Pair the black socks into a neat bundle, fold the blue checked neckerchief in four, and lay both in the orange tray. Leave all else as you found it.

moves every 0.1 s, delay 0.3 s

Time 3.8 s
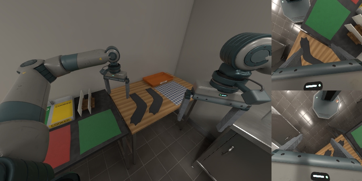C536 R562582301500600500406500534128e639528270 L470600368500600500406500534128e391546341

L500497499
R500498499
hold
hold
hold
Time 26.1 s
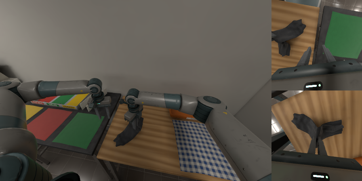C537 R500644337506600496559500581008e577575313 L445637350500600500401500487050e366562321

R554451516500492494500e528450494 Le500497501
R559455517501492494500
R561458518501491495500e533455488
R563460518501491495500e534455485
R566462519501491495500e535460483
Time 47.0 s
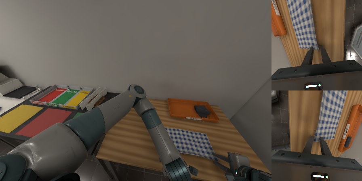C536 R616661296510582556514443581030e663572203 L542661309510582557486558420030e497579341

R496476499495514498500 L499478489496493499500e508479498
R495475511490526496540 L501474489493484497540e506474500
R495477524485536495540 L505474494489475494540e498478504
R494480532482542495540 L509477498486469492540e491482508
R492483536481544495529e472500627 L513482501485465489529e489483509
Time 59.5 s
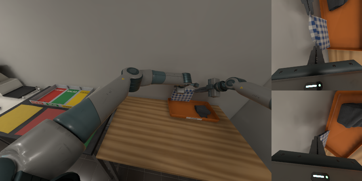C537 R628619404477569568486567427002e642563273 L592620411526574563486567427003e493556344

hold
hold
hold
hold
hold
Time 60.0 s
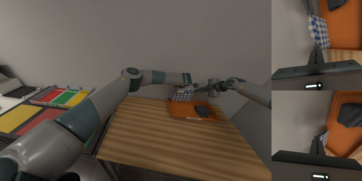C537 R628619404477569568486567427002e642563273 L592620411526574563486567427003e493556344

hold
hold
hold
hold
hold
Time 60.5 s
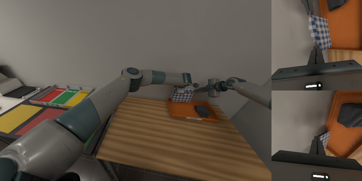C537 R628619404477569568486567427002e642563273 L592620411526574563486567427003e493556344

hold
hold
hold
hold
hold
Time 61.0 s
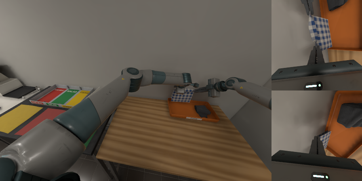C537 R628619404477569568486567427002e642563273 L592620411526574563486567427003e493556344

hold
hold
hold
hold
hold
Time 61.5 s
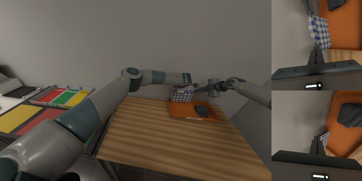C537 R628619404477569568486567427002e642563273 L592620411526574563486567427003e493556344

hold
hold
R499504499 L498504500
R499511500501500499500 L498511500502499500500
R499520503503500499500 L498521503503499499500
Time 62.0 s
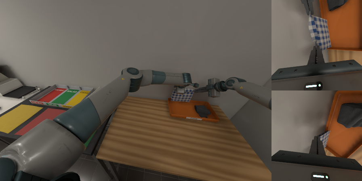C537 R628619404477569568486567427002e642563273 L592620411526574563486567427003e493556344

R500526508505499498500 L499527506505499499500
R501525516508499498500 L501525515508499499500
R503520524511500498500 L502521522510500498500
R504516527512500498500 L503516527512500498500
R503514525511501498500 L502514525511500498500
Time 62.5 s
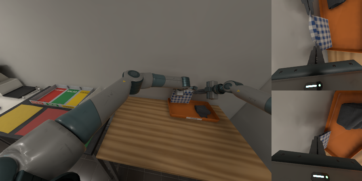C537 R629625406478568570487569429002e642567273 L592626412526571565488569429003e494560344

R501515509505501499500 L500515510506500499500
R498516492499501500500 L497515492499500500500
R495518474492500501500 L494517475492500501500e498503501
R493519463488500501500 L491519464488500502500
R491522458487500502500 L490522458487500503500
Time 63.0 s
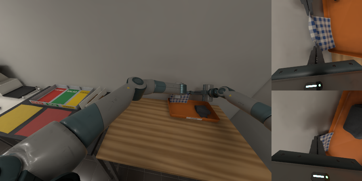C537 R630632414479560577488577437002e637577277 L594634420527563573489577437003e498568341

R491525456487500502500 L490526456487500503500
R491529455487500502500 L491529456488500503500
R492530455488500502500 L491531456488500502500
R491531456489500502500 L491531457489500502500
R491531457489500502500 L491530457489500502500
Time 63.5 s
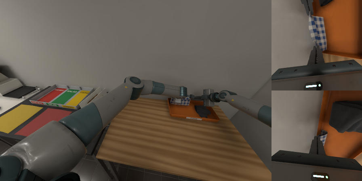C537 R628641401477569569487568427002e642575272 L591642407526573563487567427003e495568343

R492530460489500501500 L491529461490500502500
R493528465490499501500 L492527465490500502500
R494523472492499501500 L493523472492500502500
R495518478494500501500 L495518479494500502500
R496510486496500501500 L496511486496500501500
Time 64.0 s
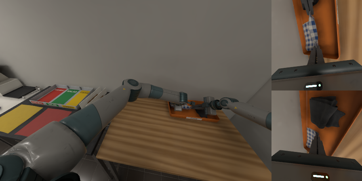C536 R625653385476578558485556419002e646575265 L588654392524582552486556418003e492572344

hold
hold
hold
hold
R499498499500500499520 L498498499500500500519
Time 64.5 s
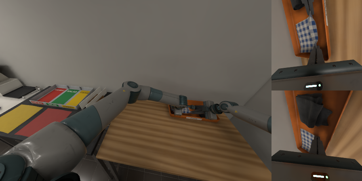C536 R624659379474581553485550415002e648576262 L587660385523586546485550415003e491575344

R499497499 L498497499
R500494498 L498495498
R500492496500500500500 L497492496
R502487492 L496487493
R504482488 L494481490
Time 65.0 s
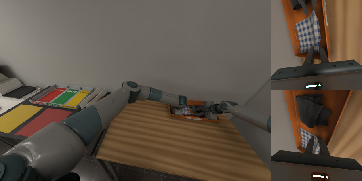C536 R624659379474581552485550415022e648576262 L587660385523586546485550415022e491575344

R507475484 L492474486
R510470481499500500500 L488469484499500500500
R514464480498500500500 L482463485498500501500
R520460479497500500500 L476459486497500501500
R526456479495500501500 L469455488495500501500
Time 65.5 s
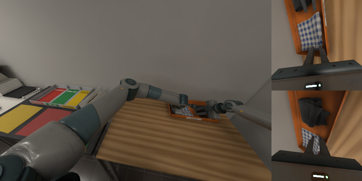C537 R626653375474581552485550415022e650573259 L585654382523586546485550415022e489572345

R529453479494500501500 L463453490494500501500
R530451478494500501500 L462452491493500501500
R528453479494500501540 L464454490494500501540e466469510
R523461482495500501540 L471462491495500501540e476472506
R516471486497500501540 L480471492497500501540e485478503
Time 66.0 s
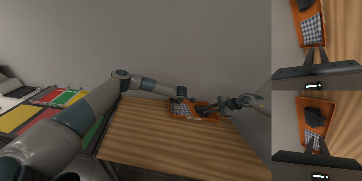C536 R635638368474584548484546412022e655566251 L576638378522588542485546412022e479561350

R508484491 L488484495498500501518e493489501
R504491495499500500500 L493491498e497495500
hold
hold
hold
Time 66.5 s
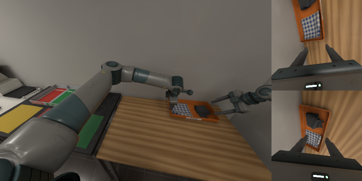C536 R642626362473585544484541410080e657560247 L567627375521590538484541410080e469552353

hold
L499499499
hold
hold
hold
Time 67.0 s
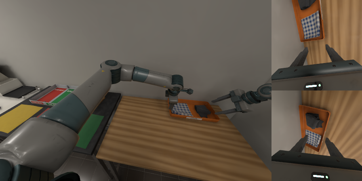C536 R643625362473586544484541410080e657559247 L567625375521590537484541410080e468550353

hold
hold
hold
hold
hold
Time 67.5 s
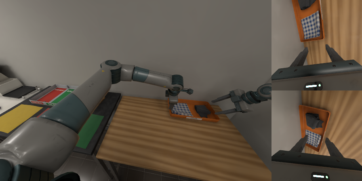C536 R643625362473586544484541410080e657559247 L567625375521590537484541410080e468550353

done
